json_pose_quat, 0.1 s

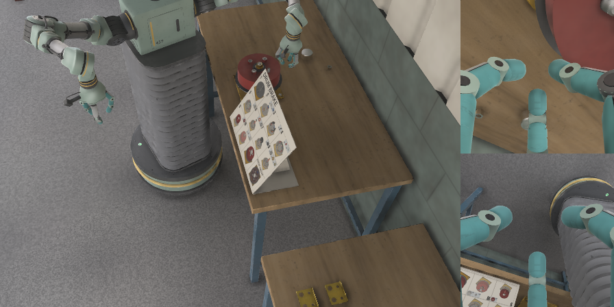R 443 -428 323, 1 1 -100, -93 36 0, 50, tips 0 -33 147, 28 16 147, -28 17 146. L 420 429 166, -9 1 -100, -48 -88 3, 25, tips 0 20 147, 18 -10 146, -18 -10 147. Base. Camera 1621 -578 1518, -52 31 -80, 51 86 0
{"right": {"position": [0.443, -0.428, 0.323], "rotation": [0.004, -0.564, 0.826, 0.000], "gripper": 0.050, "thumb": [0.000, -0.033, 0.147], "index": [0.028, 0.016, 0.147], "middle": [-0.028, 0.017, 0.146]}, "left": {"position": [0.420, 0.429, 0.166], "rotation": [0.006, 0.968, -0.248, -0.046], "gripper": 0.025, "thumb": [0.000, 0.020, 0.147], "index": [0.018, -0.010, 0.146], "middle": [-0.018, -0.010, 0.147]}, "base": [0.000, 0.000, 0.000]}

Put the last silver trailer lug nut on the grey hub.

{"right": {"position": [0.444, -0.428, 0.324], "thumb": [0.000, -0.034, 0.147], "index": [0.029, 0.016, 0.147], "middle": [-0.028, 0.017, 0.147]}, "left": {"position": [0.423, 0.491, 0.149], "rotation": [0.008, 0.997, -0.068, -0.033], "middle": [-0.019, -0.010, 0.147]}}
